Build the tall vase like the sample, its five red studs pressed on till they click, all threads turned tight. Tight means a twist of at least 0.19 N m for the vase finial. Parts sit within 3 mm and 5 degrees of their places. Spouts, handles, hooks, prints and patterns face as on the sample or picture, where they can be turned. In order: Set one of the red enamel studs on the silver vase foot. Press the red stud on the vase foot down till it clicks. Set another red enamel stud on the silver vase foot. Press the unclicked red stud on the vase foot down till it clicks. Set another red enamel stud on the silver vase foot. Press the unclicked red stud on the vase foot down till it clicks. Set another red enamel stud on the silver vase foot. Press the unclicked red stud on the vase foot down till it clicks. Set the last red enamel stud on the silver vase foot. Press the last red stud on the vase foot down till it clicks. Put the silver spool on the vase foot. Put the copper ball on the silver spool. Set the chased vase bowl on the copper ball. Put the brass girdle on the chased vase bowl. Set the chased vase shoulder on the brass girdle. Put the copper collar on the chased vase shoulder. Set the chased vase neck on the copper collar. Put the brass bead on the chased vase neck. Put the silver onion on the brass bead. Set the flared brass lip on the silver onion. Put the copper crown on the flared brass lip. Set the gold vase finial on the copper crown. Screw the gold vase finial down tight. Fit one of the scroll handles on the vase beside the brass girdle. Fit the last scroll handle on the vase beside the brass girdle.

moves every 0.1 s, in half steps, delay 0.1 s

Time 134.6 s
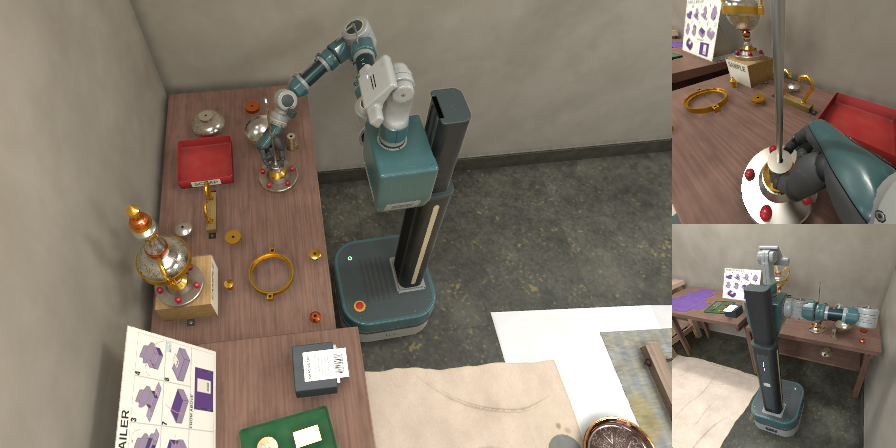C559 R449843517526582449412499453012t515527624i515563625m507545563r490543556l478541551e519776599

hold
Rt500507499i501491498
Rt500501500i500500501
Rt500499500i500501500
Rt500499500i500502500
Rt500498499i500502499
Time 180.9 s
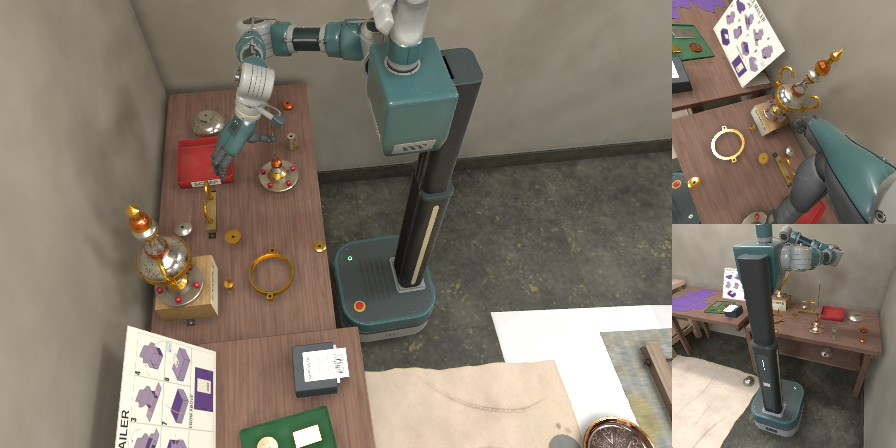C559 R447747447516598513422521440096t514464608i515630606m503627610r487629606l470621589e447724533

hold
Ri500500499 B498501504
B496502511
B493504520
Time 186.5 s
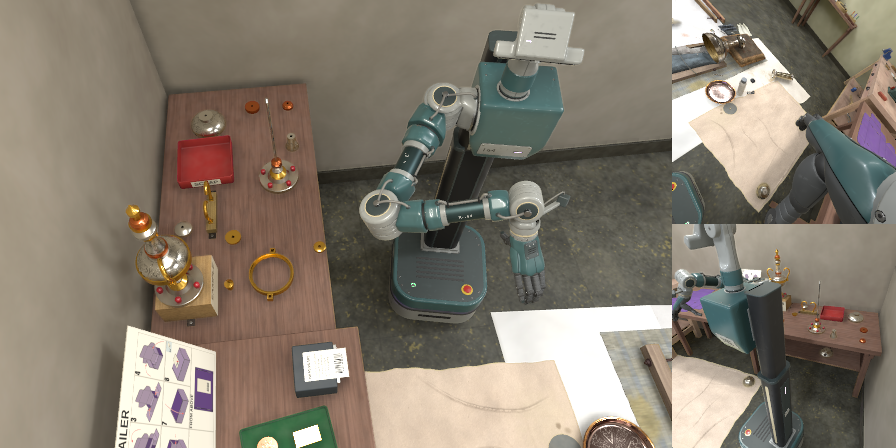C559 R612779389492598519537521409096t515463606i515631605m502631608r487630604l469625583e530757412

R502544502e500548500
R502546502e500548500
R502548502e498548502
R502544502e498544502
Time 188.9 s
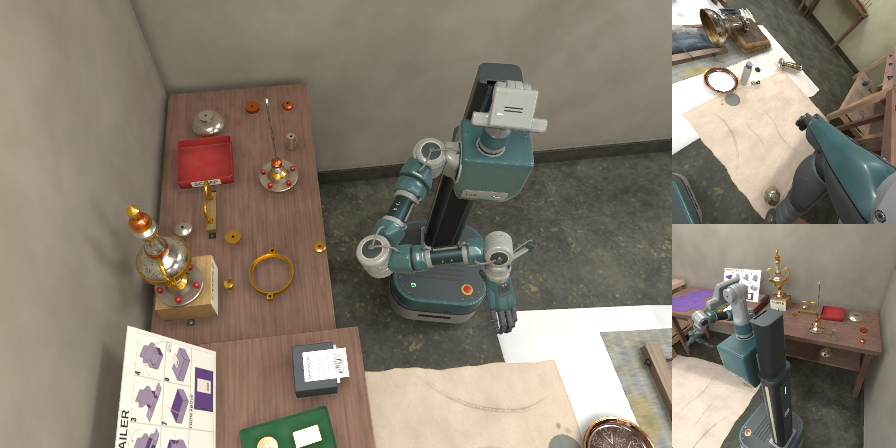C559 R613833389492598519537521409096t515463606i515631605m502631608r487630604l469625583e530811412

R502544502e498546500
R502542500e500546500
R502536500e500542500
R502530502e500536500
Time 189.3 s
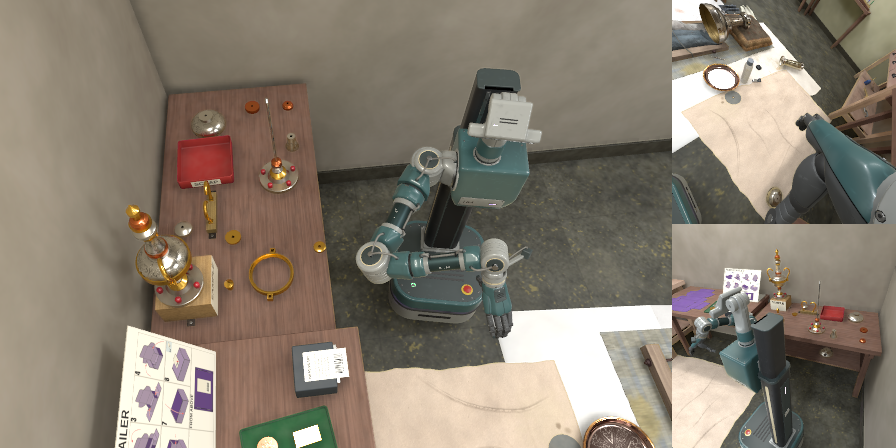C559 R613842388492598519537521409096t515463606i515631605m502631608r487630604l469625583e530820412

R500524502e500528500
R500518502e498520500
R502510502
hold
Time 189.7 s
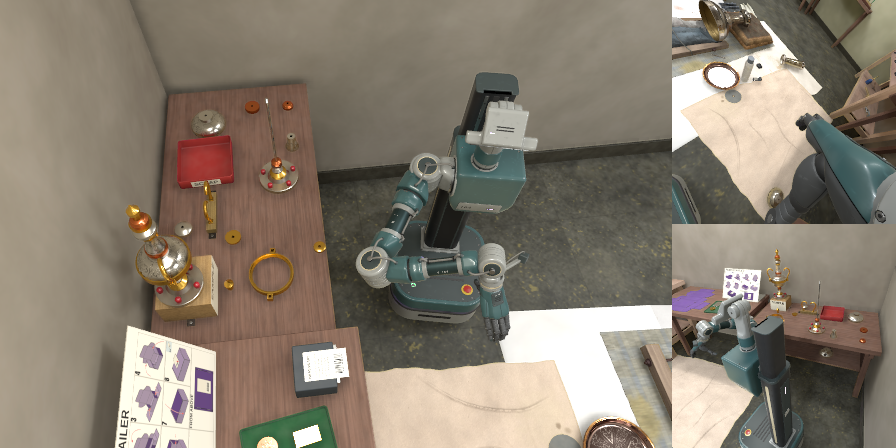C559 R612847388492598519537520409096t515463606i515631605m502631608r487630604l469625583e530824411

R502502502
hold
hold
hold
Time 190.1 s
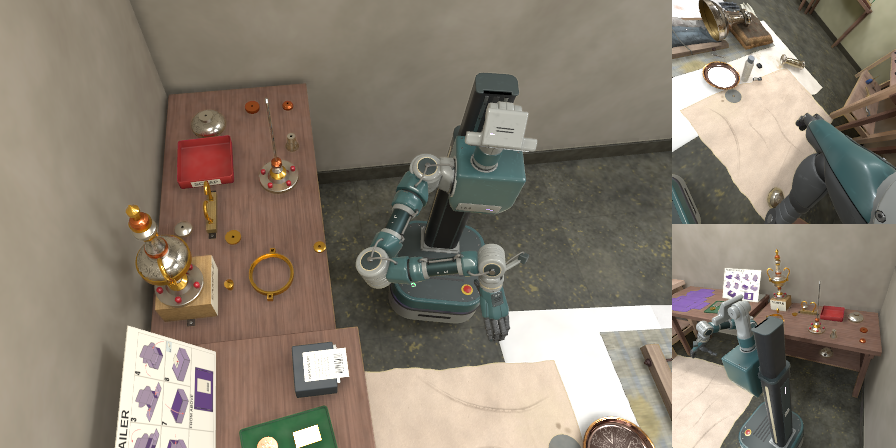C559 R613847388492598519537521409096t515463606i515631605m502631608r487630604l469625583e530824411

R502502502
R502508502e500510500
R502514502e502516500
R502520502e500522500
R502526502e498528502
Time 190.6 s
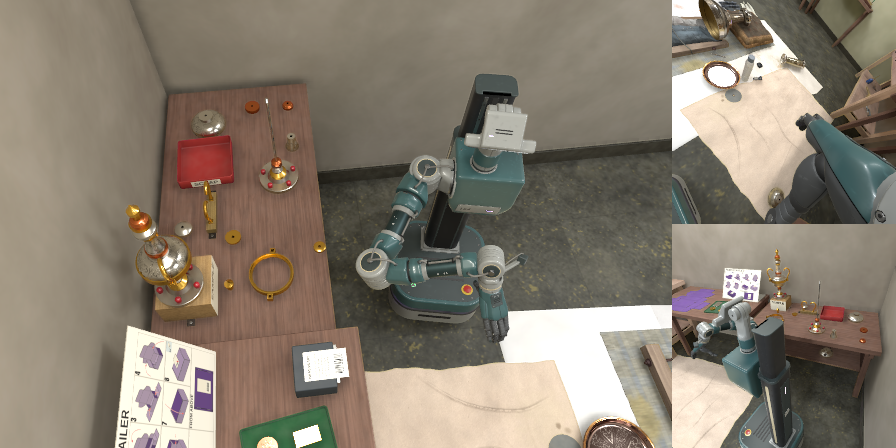C559 R613850389492598519537520409096t515463606i515631605m502631608r487630604l469625583e530827411

R500534502e498534502
R500540500e498540502
R502546500e498544502
R502542500e498540502
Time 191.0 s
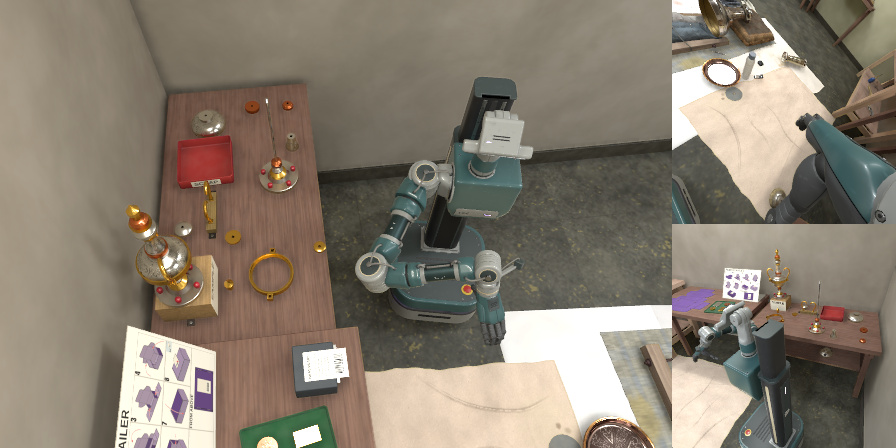C559 R612858388492598519537521409096t515463606i515631605m502631608r487630604l469625583e530835412

R502538502e498538500
R502540502e498542500
R502544502e500546500
R502544502e500546500
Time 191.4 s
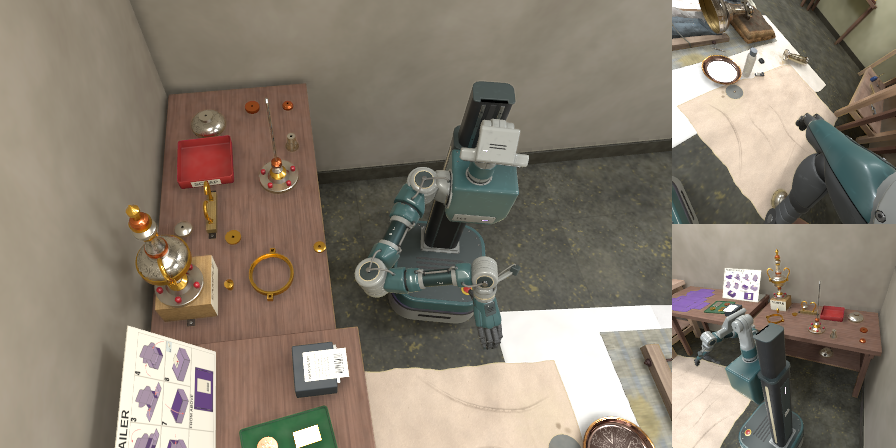C559 R613868389492598519537521409096t515463606i515631605m502631608r487630604l469625583e530844412

R502542502e500546500
R502542502e500544500
R502544502e498544500
R500548500e498548502
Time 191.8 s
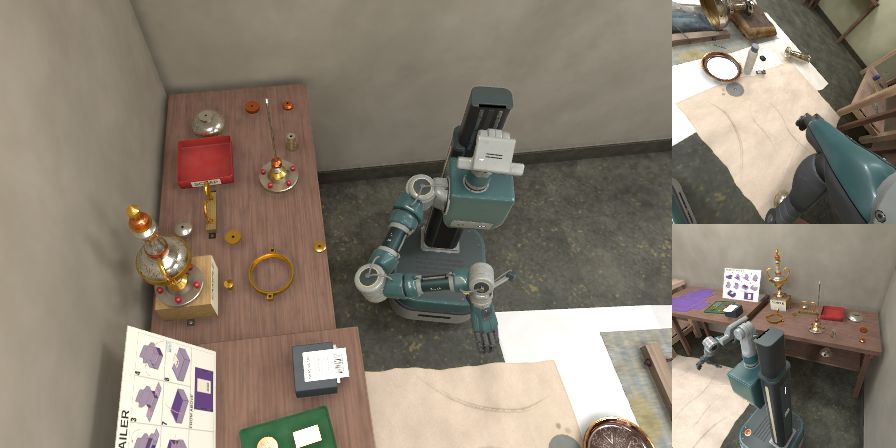C559 R613877389492598519537521409096t515463606i515631605m502631608r487630604l469625583e530853412

R500544500e498546502
R502540502e500542500
R502540502e500542500
R502542502e500544500
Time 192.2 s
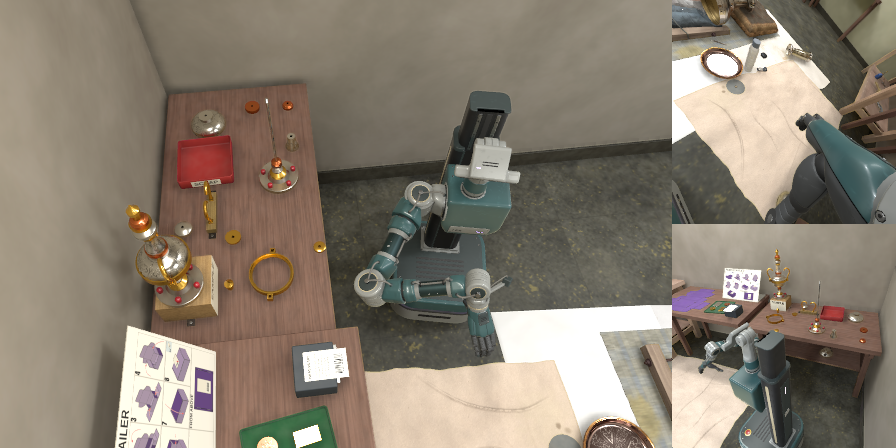C559 R613885389492598519537520409096t515463606i515631605m502631608r487630604l469625583e530861412

R500540500e498542500
R500542502e498544500
R502546502e500548500
R502548502e500550500
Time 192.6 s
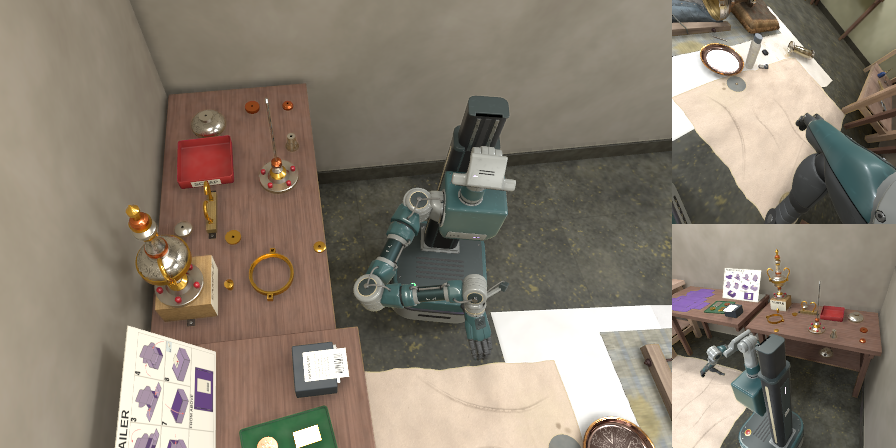C559 R612895389492598519537521409096t515463606i515631605m502631608r487630604l469625583e530870412

R502548500e498548500
R500546500e498548502
R500540500e500542500
R502540502e500542500
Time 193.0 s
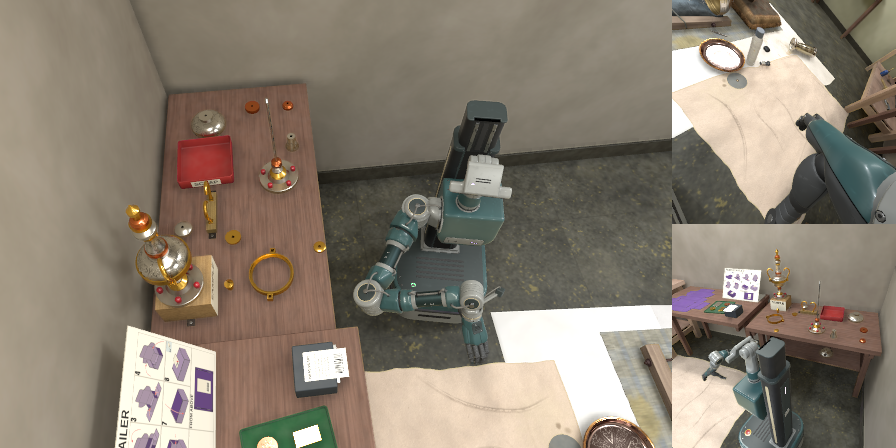C559 R612906388492598519537520409096t515463606i515631605m502631608r487630604l469625583e530882412

R502544502e500544500
R502544502e500546500
R500544500e498546500
R500542500e500546500
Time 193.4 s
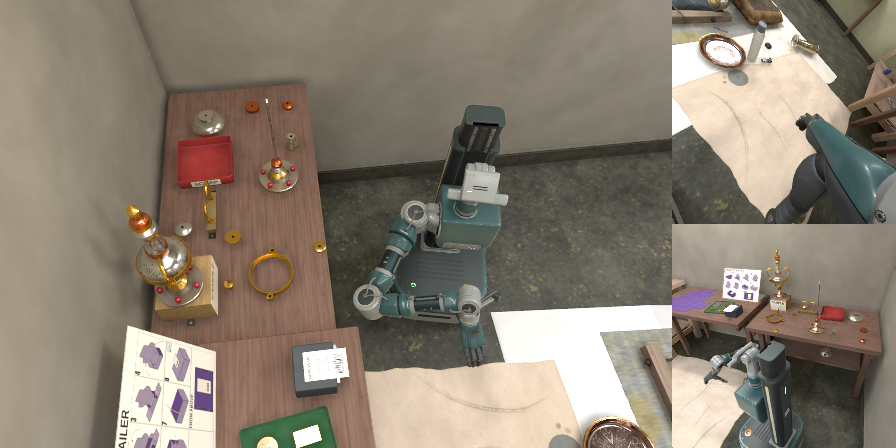C559 R613914389492598519537521409096t515463606i515631605m502631608r487630604l469625583e530889412

R500544502e500546500
R502546502e500546500
R502546500e500546500
R502546500e500548500
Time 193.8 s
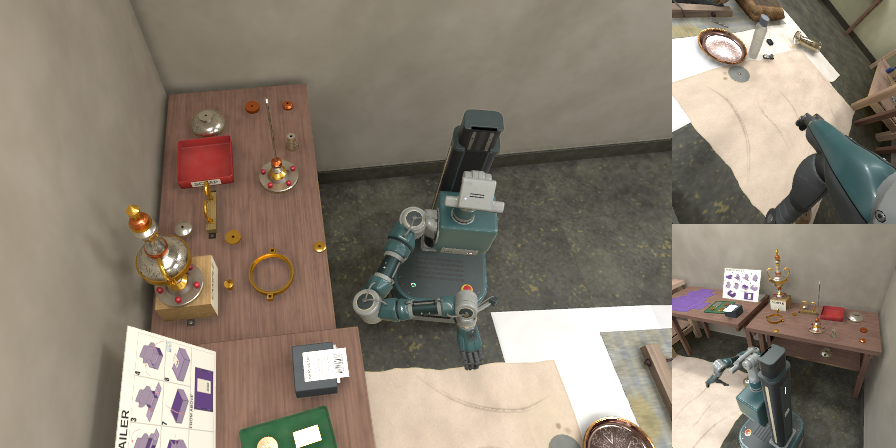C559 R613925389492598519537521409096t515463606i515631605m502631608r487630604l469625583e530901412

R502546502e500548500
R500546502e498548502
R500540500e498542502
R500536500e498536500
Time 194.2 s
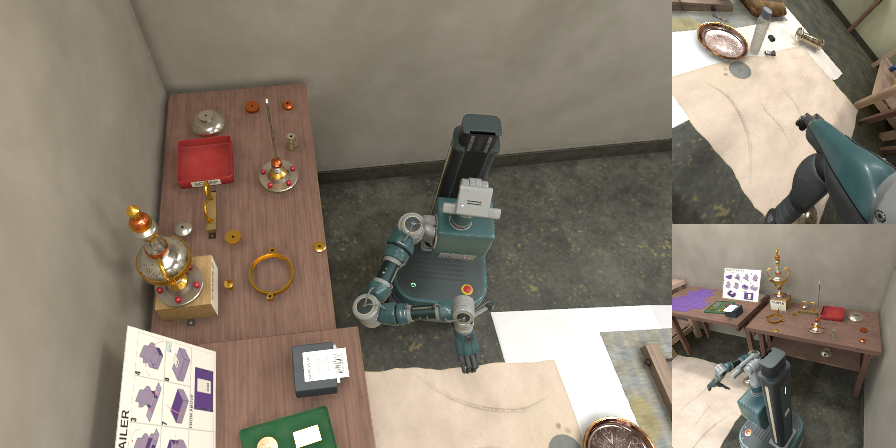C559 R613934389492598519537520409096t515463606i515631605m502631608r487630604l469625583e530911412

R502536502e500538500
R502534502e500538500
R502528500e500532498
R500522500e500528498
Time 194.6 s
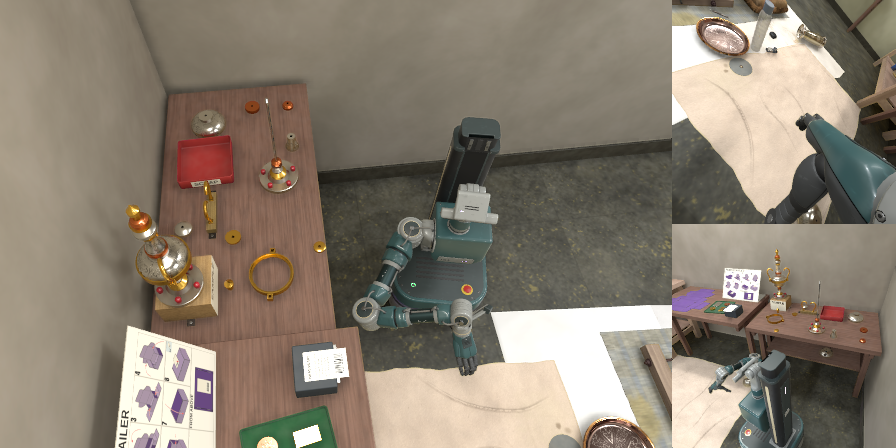C559 R613941389492598519537520409096t515463606i515631605m502631608r487630604l469625583e530917412

R500514502
R500508502
hold
hold
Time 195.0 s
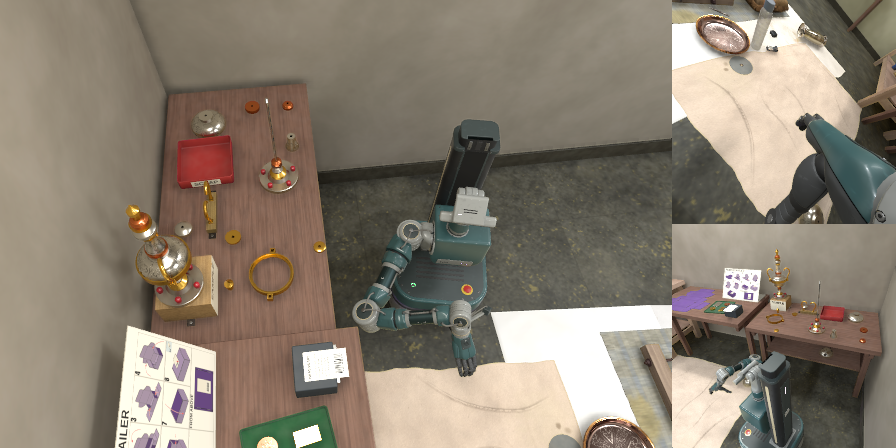C559 R613944389492598519537521409096t515463606i515631605m502631608r487630604l469625583e530921412

R502500500
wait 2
R480516495498502502500
R459534488494504504500
R439552480492504506500
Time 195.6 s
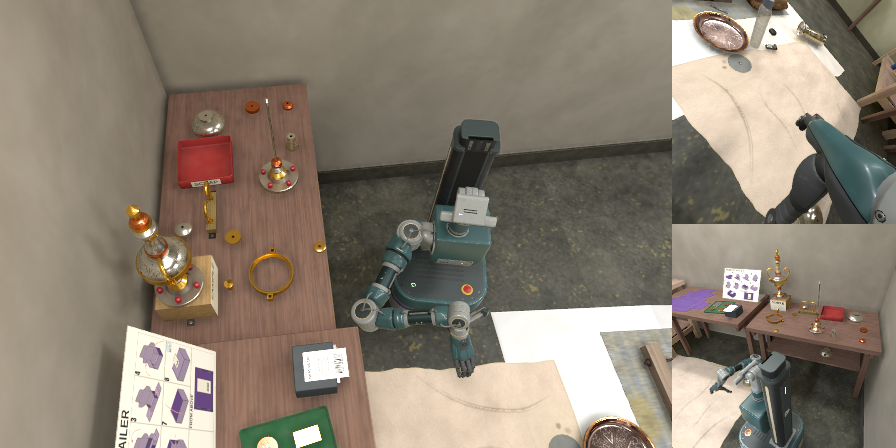C559 R608947387491598517535519408096t515463606i515631605m502631608r487630604l469625583e526922414

R426562476492504506500
R418568475492506506500
R416568473491506509500
R416568473491506509500
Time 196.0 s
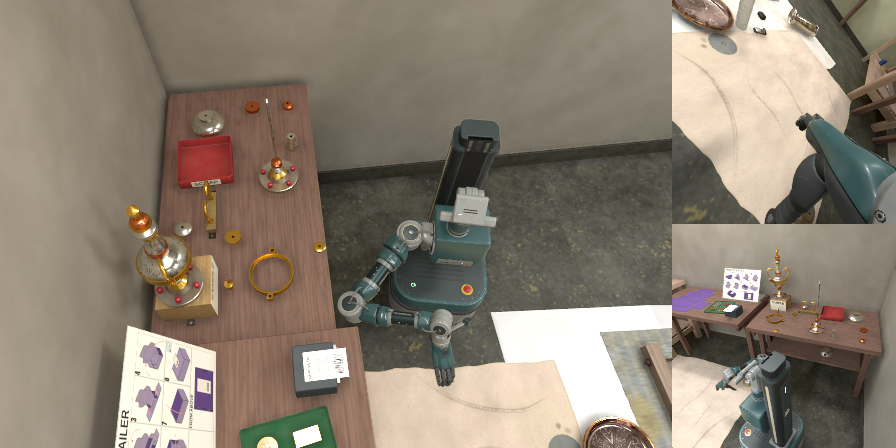C559 R594959382487598513531516406096t515463606i515631605m502631608r487630604l469625583e516927422

R416568473491506509500
R416568473491506509500
R416568473491506509500
R416568473491506509500
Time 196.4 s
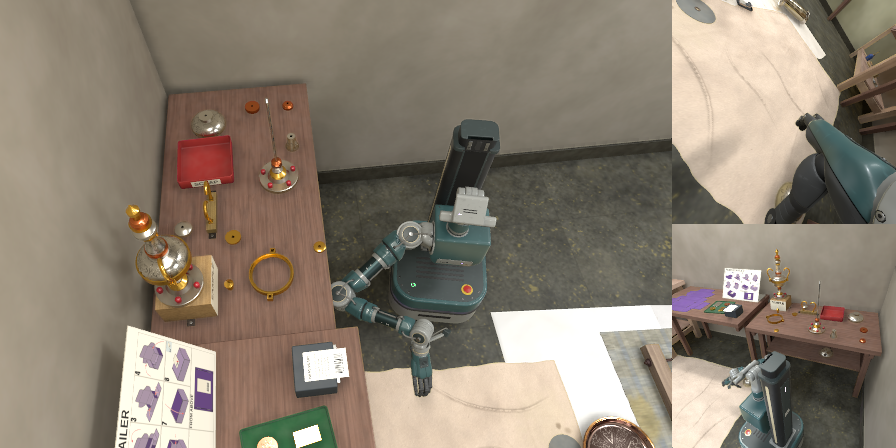C559 R576974376481598507527512404096t515463606i515631605m502631608r487630604l469625583e506931434

R416568473493506508500e471508546
R416568473493504508500e474504542
R416568473491504511500e480508537
R416568475491506511500e484508533
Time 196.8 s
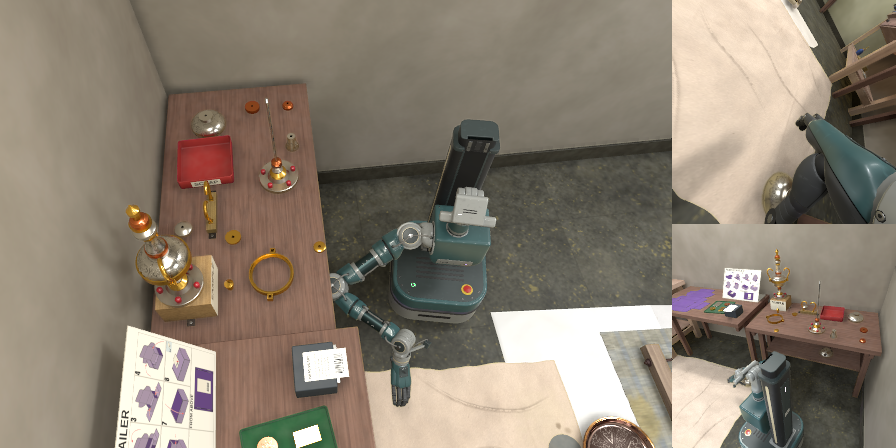C559 R555990369475597502522508403096t515463606i515631605m502631608r487630604l469625583e499934446

R416568475491506509500
R416566473491504509500
R416568473493504510500
R418566473493504510500
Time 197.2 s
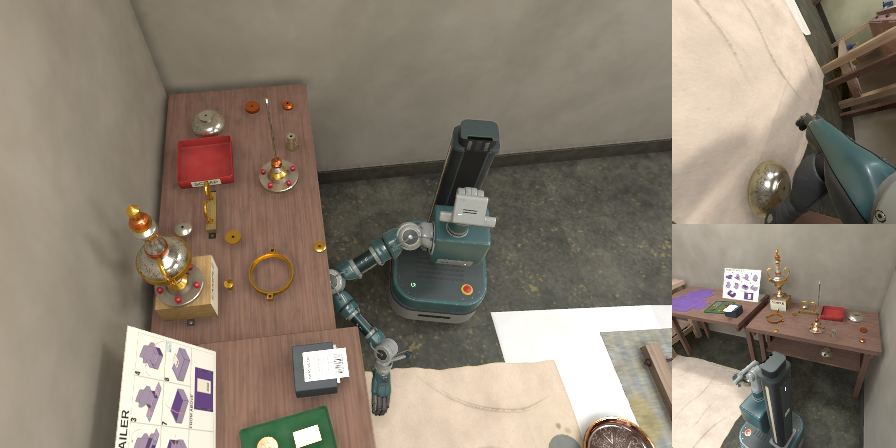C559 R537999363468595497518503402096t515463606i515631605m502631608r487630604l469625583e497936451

R424562475493504508500
R439550480494504506500
R455536487494502504500
R475518491
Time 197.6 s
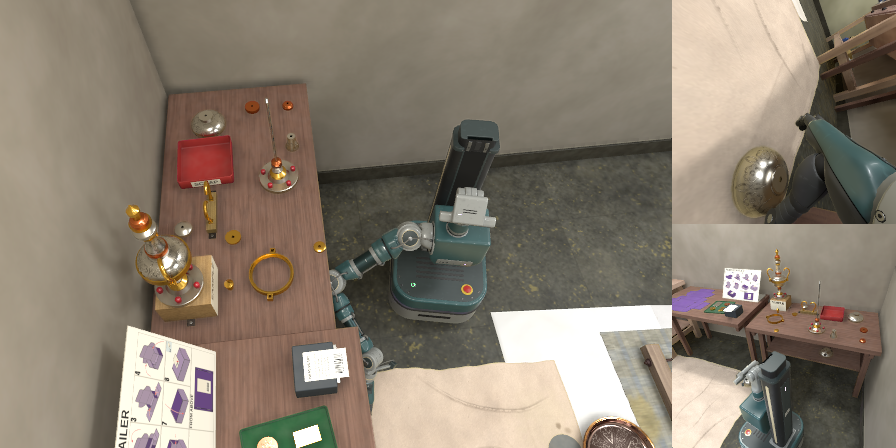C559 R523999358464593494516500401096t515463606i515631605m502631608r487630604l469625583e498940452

R492506498498500502500
hold
hold
R502498500
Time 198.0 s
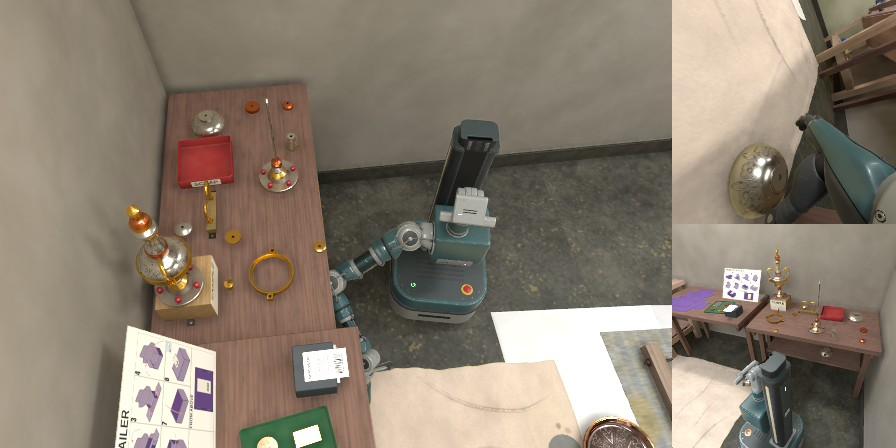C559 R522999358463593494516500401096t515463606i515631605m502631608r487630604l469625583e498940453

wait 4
R500498500
R498498498
R496498496
R498498498
hold
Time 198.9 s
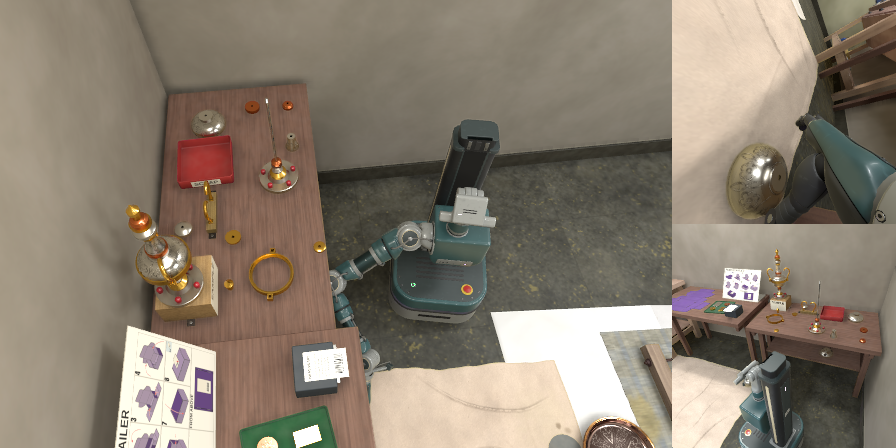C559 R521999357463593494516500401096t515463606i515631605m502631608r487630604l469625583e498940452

hold
R492518500
R482536499
R476550497
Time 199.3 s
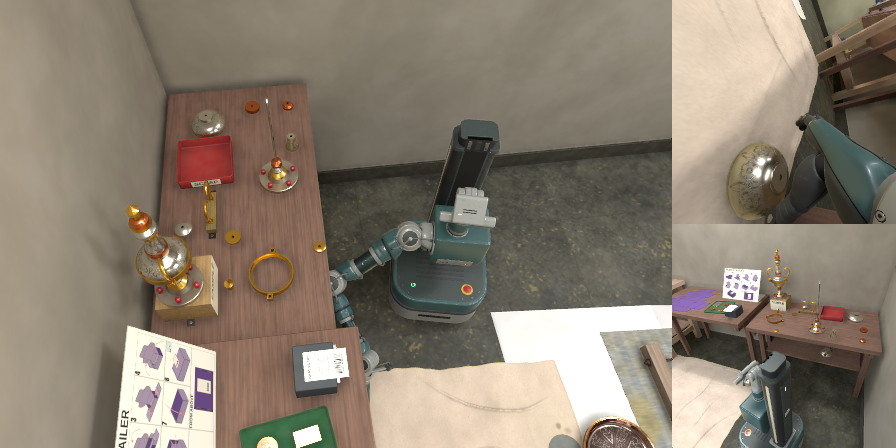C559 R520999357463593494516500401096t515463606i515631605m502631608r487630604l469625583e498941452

R476552495e513518491
R478546497e511514491
R482536497
R486526501500502500500
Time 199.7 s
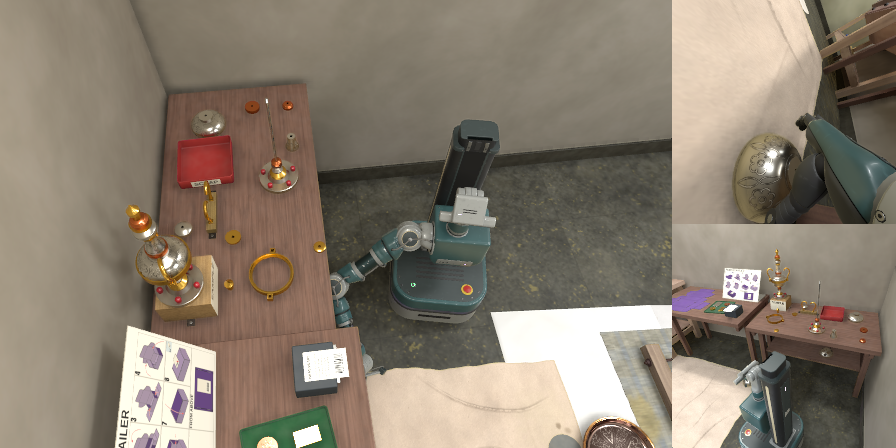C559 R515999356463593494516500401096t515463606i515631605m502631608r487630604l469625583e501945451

R492520500
R494516498
R494516498
R492514498
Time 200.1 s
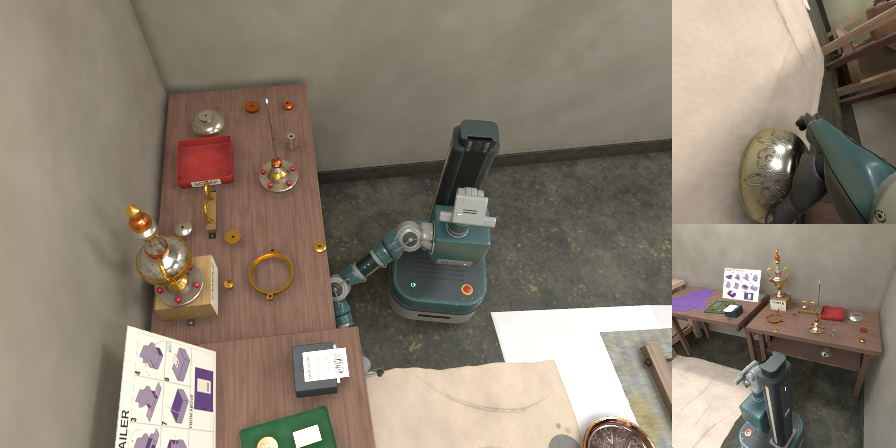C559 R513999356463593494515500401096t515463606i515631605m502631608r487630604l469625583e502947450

R492514500
hold
R498506500
R498506500
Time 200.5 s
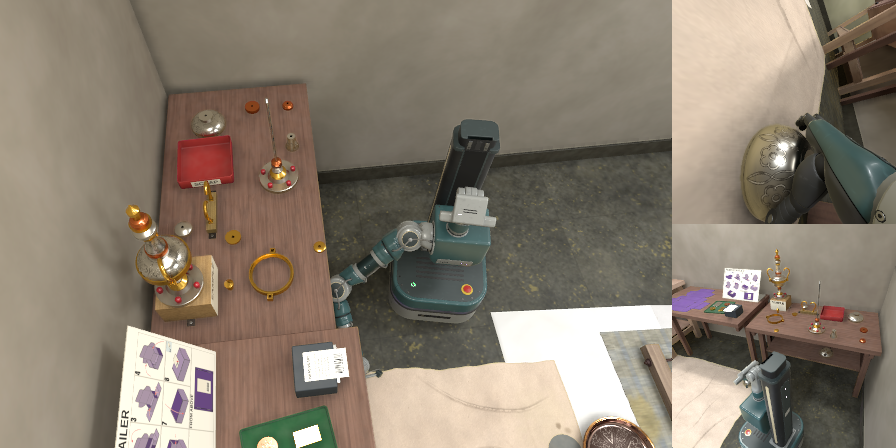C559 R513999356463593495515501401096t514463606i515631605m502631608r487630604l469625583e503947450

Rt501500501
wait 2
R502504500t501500500i501495505m502494505r500496505l502496505
hold
R502504502m501494505l502496505
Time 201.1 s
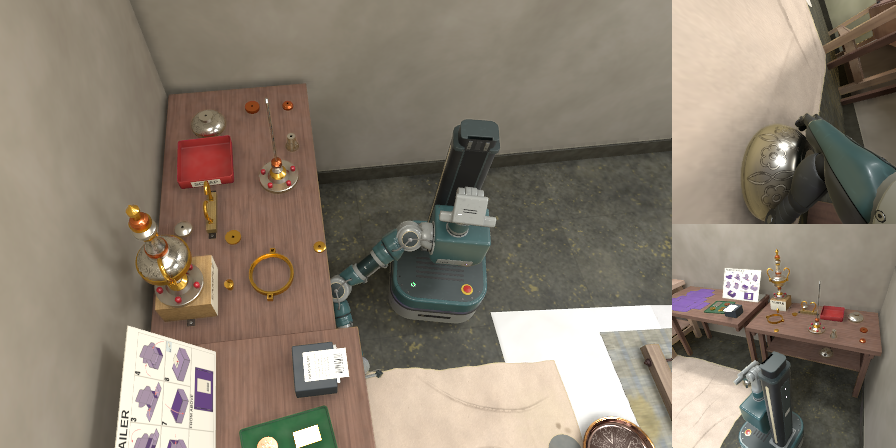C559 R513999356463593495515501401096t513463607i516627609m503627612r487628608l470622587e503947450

Ri499496503m501494505r500494504l501495505
Ri499496502m501494504r500494504l501495505
R502502500i499496502m501494504r500494504l501496504
Ri499497502m501494504r500496504l500497503
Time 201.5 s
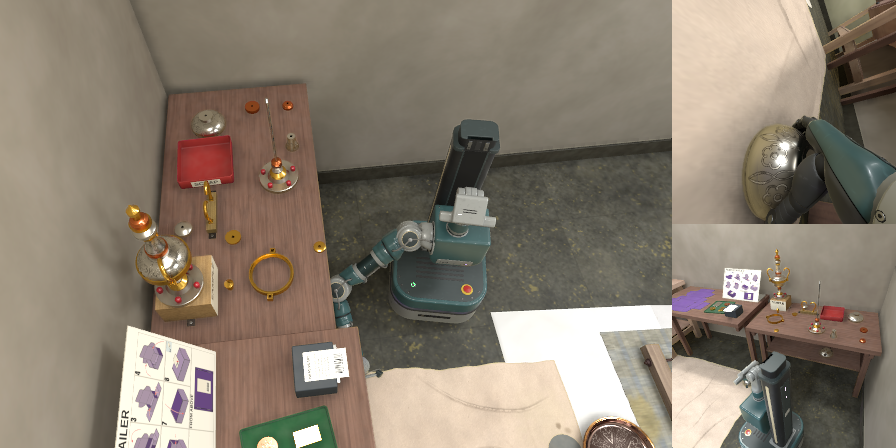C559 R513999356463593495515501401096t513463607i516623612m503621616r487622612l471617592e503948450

Ri499499501m501494504r500496503l500496504
Rm501494504r500495503l500495504
Ri499499501m501494504r500494504l500495504
Rm501494503r500495503l500495503
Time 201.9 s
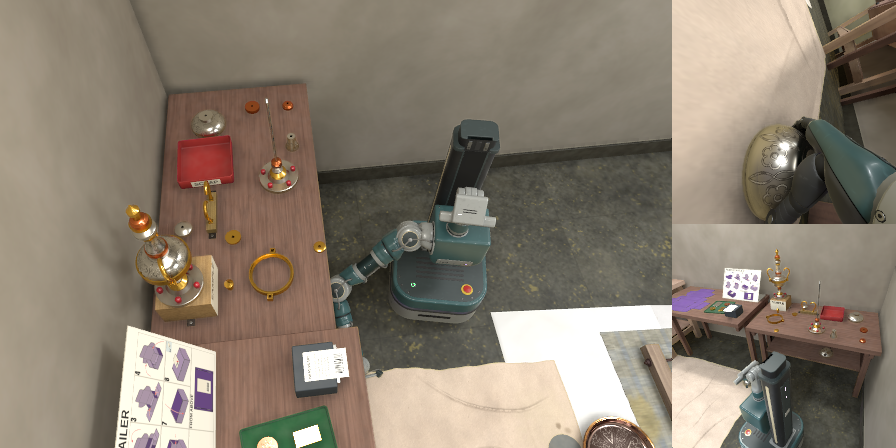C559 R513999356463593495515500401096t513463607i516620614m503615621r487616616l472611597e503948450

Ri500498501m501498500r500496503l500495503
Ri501498502r500495503l500495504
Ri502498502r500495503l500495504
Rt501504504i501508494m501512491r500508495l500508495
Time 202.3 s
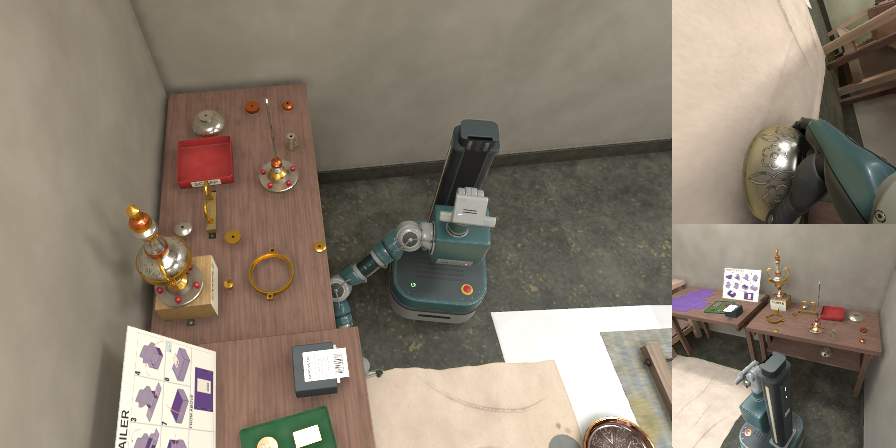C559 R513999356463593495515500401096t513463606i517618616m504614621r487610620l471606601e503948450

Rt501503502i502510492m501512489r500522485l499518484
Rt502503502m500515488r500519486
Rt503501500m500507494r500510491
R500500500m500503499l499503496
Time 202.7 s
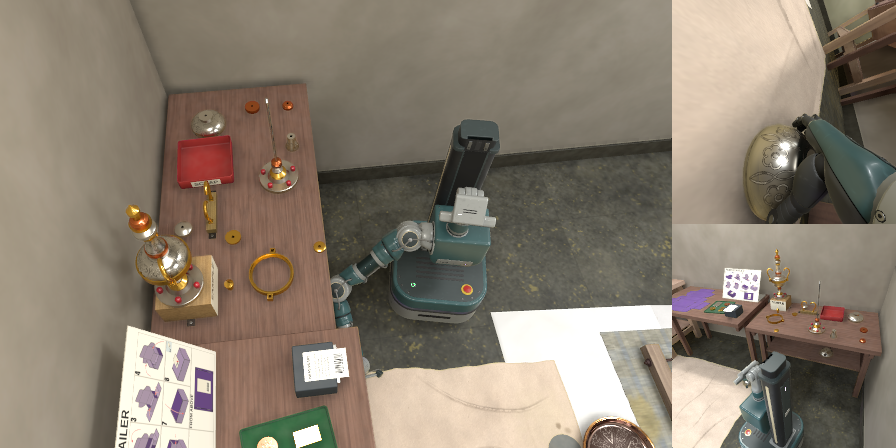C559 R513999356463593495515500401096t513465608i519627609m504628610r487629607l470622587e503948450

R500496502t503502501i501500500m500499501
R500492504t503503501
R500492504t503502501i502500500
R500496502
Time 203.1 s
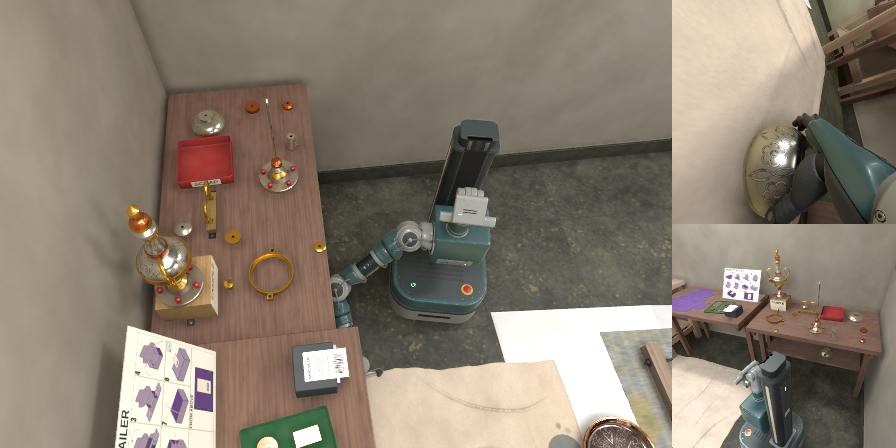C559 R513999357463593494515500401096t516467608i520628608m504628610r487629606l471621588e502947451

Rt500499500
Rt498500501i500499502m500497503r500498502l501496504
Rt498502503i500496503m500495504r500495504l501495506
Rt499504504i500496504m500495504l501494505
Rt500504504i500495504m500495504r500495504l500495505
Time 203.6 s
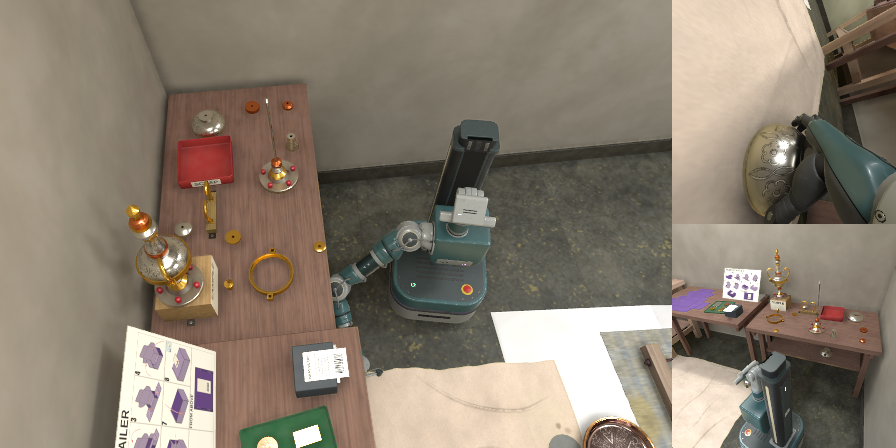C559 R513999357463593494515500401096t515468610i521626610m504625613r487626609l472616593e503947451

Ri500496504m500495504r500496504
Rt500503502i500495504m500495504r500496504l500496504
Rt500503501i500494504m500495504r500495504l500495504
Rt500503501i500494504m500495503r500494504
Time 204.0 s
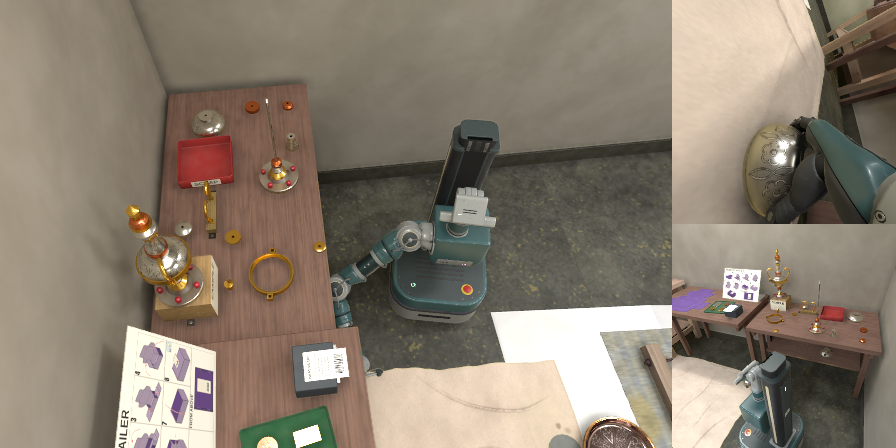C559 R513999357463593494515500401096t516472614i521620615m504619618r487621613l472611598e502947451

Rt500504502i500494503m500499500r500494504l500494504
Rt499504503i500495503r500494503l500493504
Rt500504503i500497502r500494503
Rt500504502i500499500m500499500r500497502l500504497
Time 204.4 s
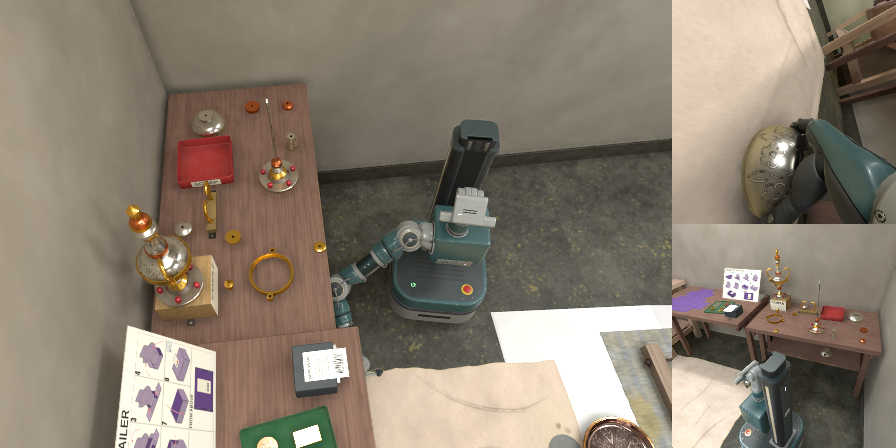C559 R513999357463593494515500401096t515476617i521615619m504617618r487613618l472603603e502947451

Rt500509503i500495501m500496501
Rt500517505i499490503m500494502
Rt501518505i499487504m500493502
Rt501517505i499485506m500492503r500499500
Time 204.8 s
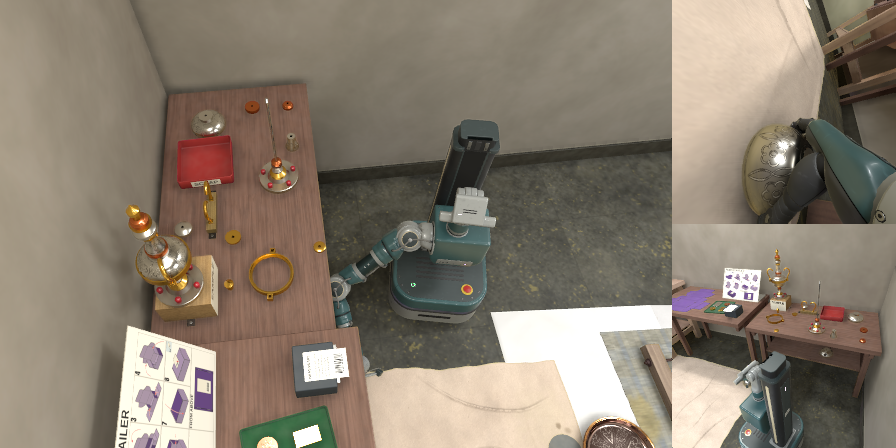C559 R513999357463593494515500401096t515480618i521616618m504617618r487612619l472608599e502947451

Rm500491503l500499501
hold
hold
hold
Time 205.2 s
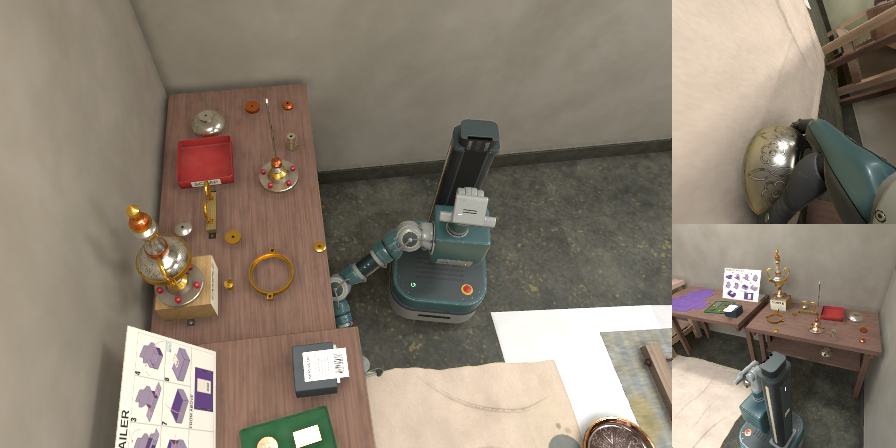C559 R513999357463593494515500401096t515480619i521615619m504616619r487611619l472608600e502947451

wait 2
R500492502
R500484502
R500478498
R500476498t499516504i499485505
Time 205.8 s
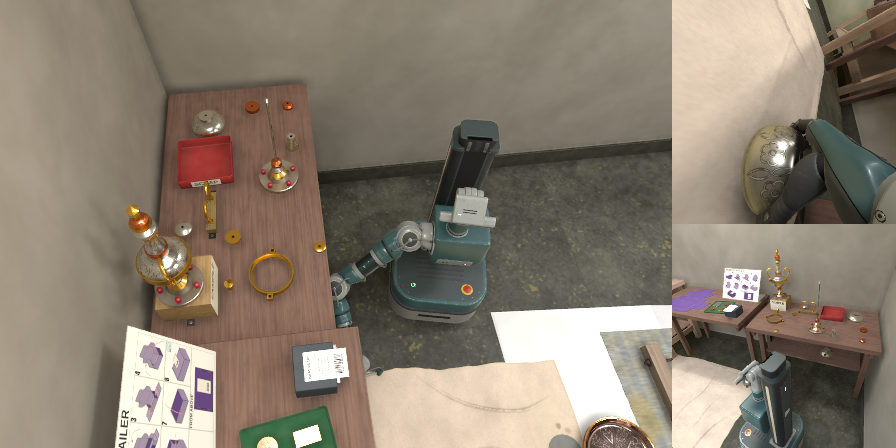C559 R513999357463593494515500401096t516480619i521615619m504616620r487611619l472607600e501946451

R500476498
R500478500
R500486500
hold
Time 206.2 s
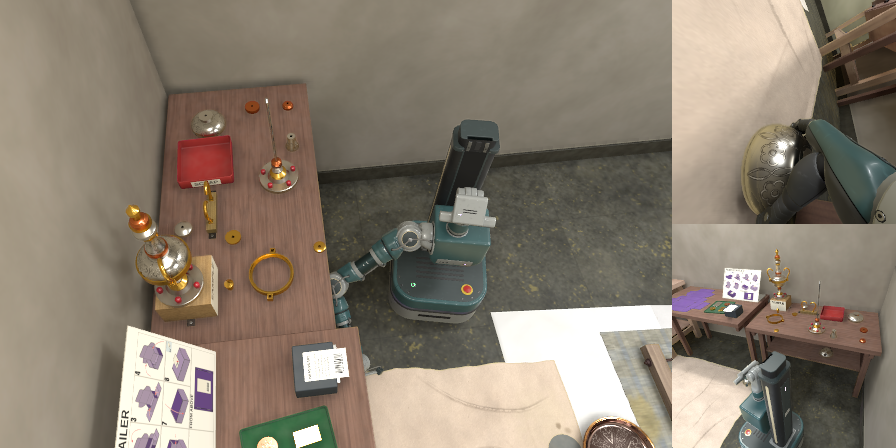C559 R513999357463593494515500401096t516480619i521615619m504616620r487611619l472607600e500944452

R502496500t498515504i500484505
hold
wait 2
R516494507502500492500
R535488514503500484500
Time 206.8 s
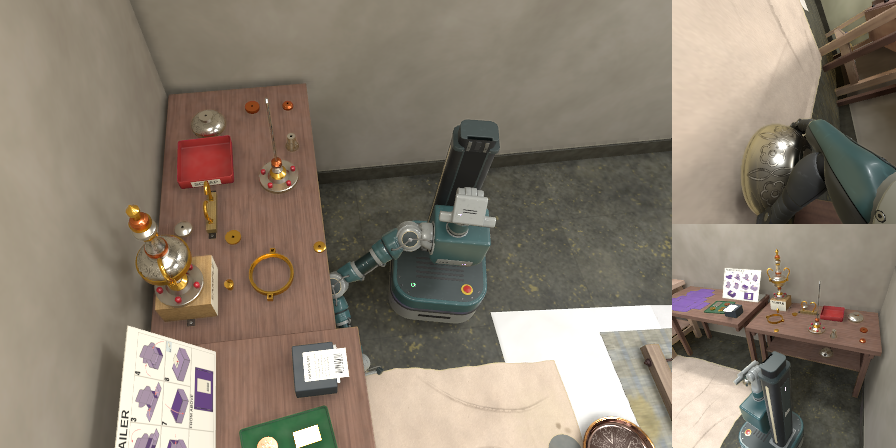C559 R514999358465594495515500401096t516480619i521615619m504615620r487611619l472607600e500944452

R549484517503500476500
R557484521504500472500
R562482524504502470500t498514504i499484505m501493502e489484509
R562482524504502468500
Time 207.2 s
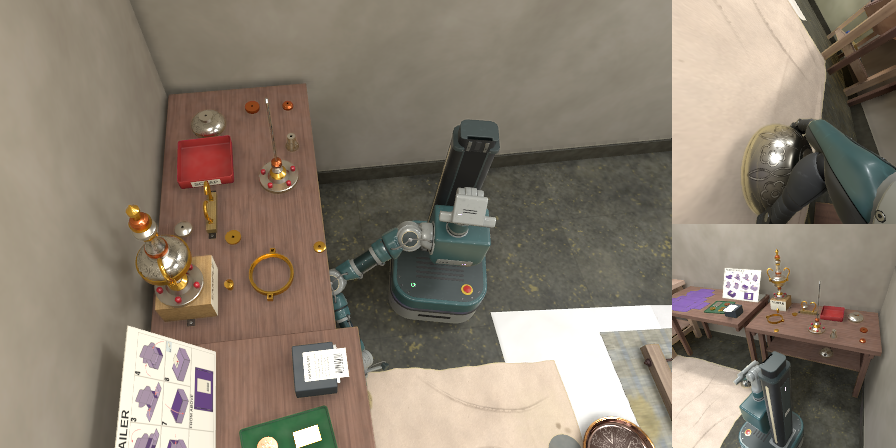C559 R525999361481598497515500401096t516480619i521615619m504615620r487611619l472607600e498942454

R560482524504500468500
R562484524504500468500
R559484522504502468500
R557486523506502466500
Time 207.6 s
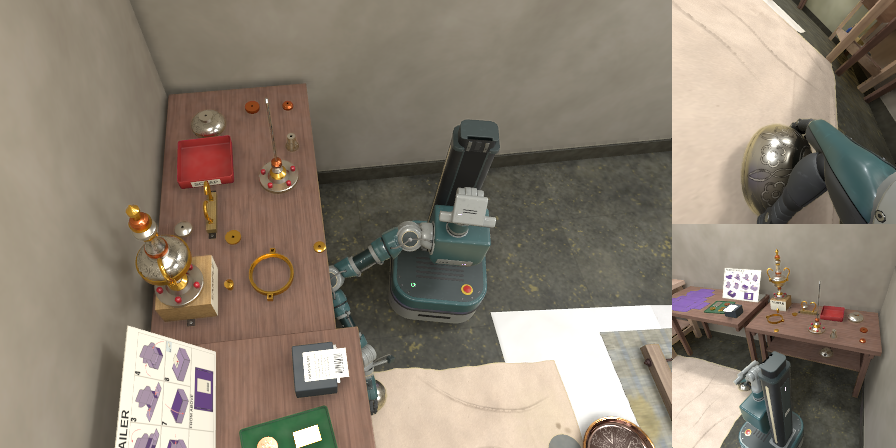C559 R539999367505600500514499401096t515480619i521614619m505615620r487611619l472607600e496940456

R553488523506500464500
R549490521504500464500
R545490519504500464500
R543490519506500464500
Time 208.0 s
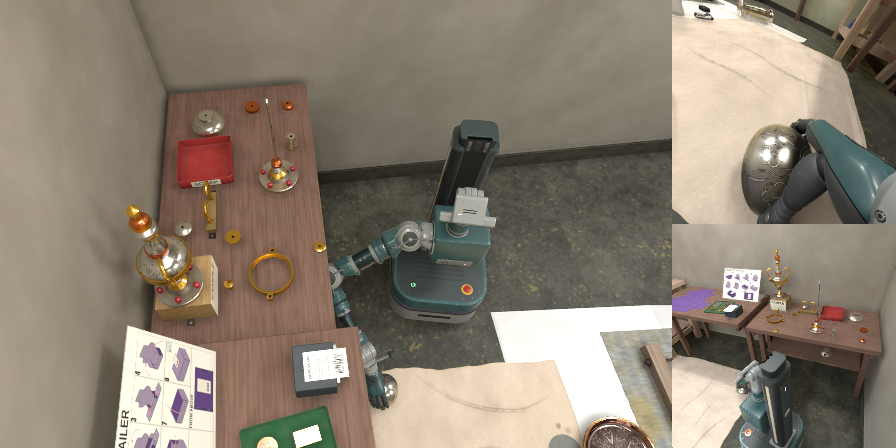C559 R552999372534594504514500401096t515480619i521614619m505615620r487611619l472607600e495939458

R541490518506500464500t500513504i499483506
R543492517504502464500
R545494517504502464500
R545494517506502462500
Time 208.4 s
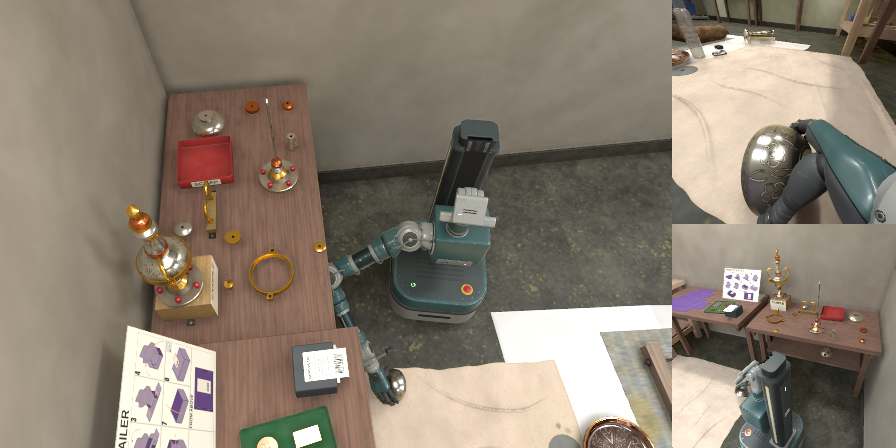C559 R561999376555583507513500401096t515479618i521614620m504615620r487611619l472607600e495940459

R541496518506500462500
R539498518504500464500
R535502516504500464500
R533504514504502462500e533558522
